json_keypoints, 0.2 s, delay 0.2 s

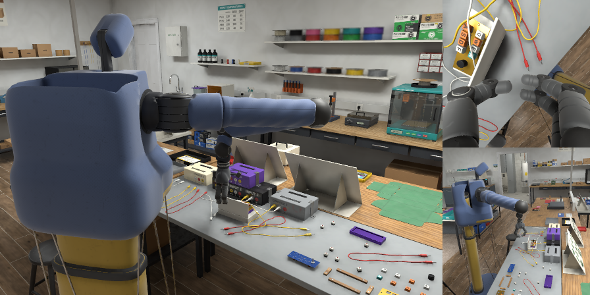R 437 -337 138, 1 0 -100, -100 -1 -1, 14, tips 0 -19 159, 15 18 160, -15 18 160. Base. Camera -1071 -642 890, 93 19 -30, 20 -98 -1
{"arm": {"points": [436.7, -337.1, 258.4, 454.5, -337.1, 138.5, 420.3, -337.3, 138.3], "thumb": [0.0, -19.1, 158.7], "index": [15.2, 17.5, 160.0], "middle": [-15.2, 17.6, 160.0]}, "base": [0.0, 0.0, 0.000]}

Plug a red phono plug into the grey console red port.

{"arm": {"points": [393.7, -324.8, 191.7, 409.1, -318.2, 71.7, 377.8, -331.9, 71.8], "thumb": [0.0, -19.1, 159.1], "index": [15.2, 17.5, 160.1], "middle": [-15.2, 17.5, 160.1]}}
